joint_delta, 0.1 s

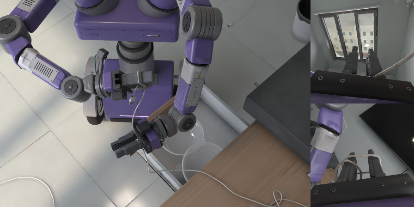R joints 33 82 75 92 23 37 0, 502 121 470, -2 96 28, 36 -26 90, 28. L joints 9 65 -3 85 -77 -66 5, 624 19 261, 52 -85 0, 82 50 27, 22. Torso joints 173. Camera 1111 191 1410, -49 -5 -87, -6 100 -3

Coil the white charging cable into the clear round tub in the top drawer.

R502510512499477496450537
